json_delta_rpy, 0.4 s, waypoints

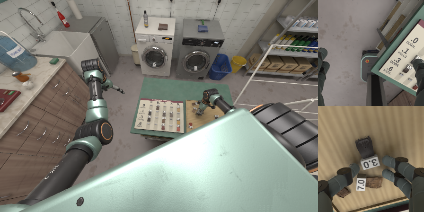R 352 -504 30, -1 1 -100, -68 73 1, 34, tips 0 -27 146, 12 25 147, -12 25 146. L 615 91 251, 0 0 -100, 0 -100 0, 126, tips 0 75 145, 12 -74 147, -12 -74 147. Base. Head -24 60. Camera 115 -29 829, 45 -20 -87, -41 -91 0

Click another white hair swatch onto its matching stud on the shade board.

{"right": {"position": {"x": -0.4, "y": -0.3, "z": -4.2}, "rotation": {"roll": -0.1, "pitch": -0.1, "yaw": 0.0}, "grip": 0.26, "thumb": {"thumb_x": 0.0, "thumb_y": 2.6, "thumb_z": 0.0}, "index": {"index_x": 0.0, "index_y": -2.5, "index_z": 0.0}, "middle": {"middle_x": 0.0, "middle_y": -2.0, "middle_z": 0.5}}, "left": {"position": {"x": -0.2, "y": 0.0, "z": 0.0}}, "base": {"forward": -0.1, "left": 0.0, "turn_left": 0.0}}
